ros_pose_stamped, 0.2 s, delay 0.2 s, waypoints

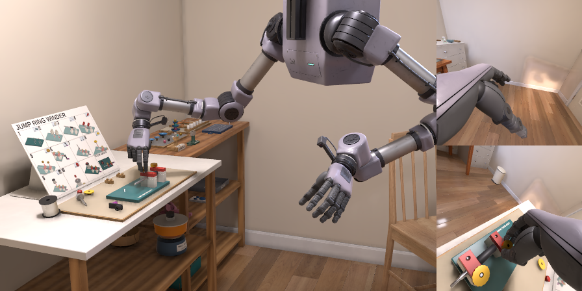R 516 -361 96, -1 -1 -100, 34 94 -1, 17, tips 15 30 124, 22 61 125, 5 62 125, -11 40 62, -27 38 57. L 243 364 164, 72 -6 -69, -24 -95 -17, 96, tips 15 12 123, 26 -105 124, 5 -106 125, -16 -106 122, -40 -102 103. Base. Camera 823 1462 619, -30 -92 -24, -95 31 -2
right_pose: {position: {x: 0.5159, y: -0.3614, z: 0.0959}, orientation: {x: -0.174, y: -0.985, z: 0.007, w: 0.004}}
right_gripper: {position: 0.0167}
right_thumb: {thumb_x: 0.0146, thumb_y: 0.0300, thumb_z: 0.1239}
right_index: {index_x: 0.0217, index_y: 0.0609, index_z: 0.1250}
right_middle: {middle_x: 0.0050, middle_y: 0.0624, middle_z: 0.1253}
right_ring: {ring_x: -0.0114, ring_y: 0.0400, ring_z: 0.0616}
right_little: {little_x: -0.0271, little_y: 0.0378, little_z: 0.0565}
left_pose: {position: {x: 0.2427, y: 0.3640, z: 0.1643}, orientation: {x: -0.907, y: 0.147, z: -0.393, w: 0.032}}
left_gripper: {position: 0.0960}
left_thumb: {thumb_x: 0.0150, thumb_y: 0.0120, thumb_z: 0.1231}
left_index: {index_x: 0.0259, index_y: -0.1054, index_z: 0.1244}
left_middle: {middle_x: 0.0050, middle_y: -0.1062, middle_z: 0.1253}
left_ring: {ring_x: -0.0161, ring_y: -0.1064, ring_z: 0.1217}
left_little: {little_x: -0.0397, little_y: -0.1020, little_z: 0.1032}
base: {forward: 0.0000, left: 0.0000, turn_left: 0.000}

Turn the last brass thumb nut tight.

right_pose: {position: {x: 0.5174, y: -0.3611, z: 0.0957}, orientation: {x: -0.601, y: -0.799, z: 0.006, w: -0.001}}
right_gripper: {position: 0.0017}
right_thumb: {thumb_x: 0.0176, thumb_y: 0.0519, thumb_z: 0.1159}
right_index: {index_x: 0.0207, index_y: 0.0494, index_z: 0.1207}
right_middle: {middle_x: 0.0050, middle_y: 0.0498, middle_z: 0.1199}
right_ring: {ring_x: -0.0114, ring_y: 0.0405, ring_z: 0.0587}
right_little: {little_x: -0.0272, little_y: 0.0378, little_z: 0.0539}
left_pose: {position: {x: 0.2430, y: 0.3636, z: 0.1643}, orientation: {x: -0.907, y: 0.147, z: -0.394, w: 0.032}}
base: {forward: 0.0001, left: -0.0004, turn_left: 0.000}
